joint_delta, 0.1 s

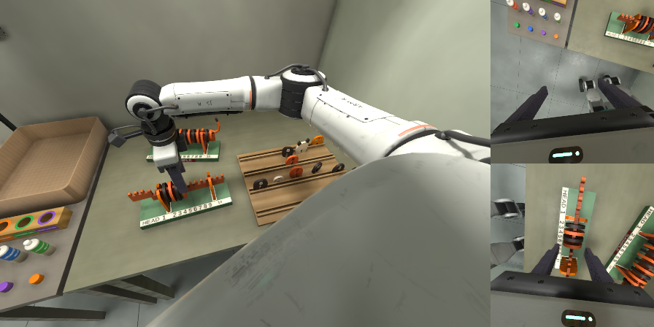R joints 80 24 -85 85 -100 90 -9, 504 -96 140, 1 0 -100, 94 -35 1, 64. L joints 116 64 -89 118 -68 106 -123, 360 280 343, 0 0 -100, 0 -100 0, 128. Torso joints 372. Base. Head -38 49. Camera 131 -47 588, 51 -40 -76, -61 -79 0

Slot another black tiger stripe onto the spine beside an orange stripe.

R510538506543512511464497 L500500500500500500501500 B500500500
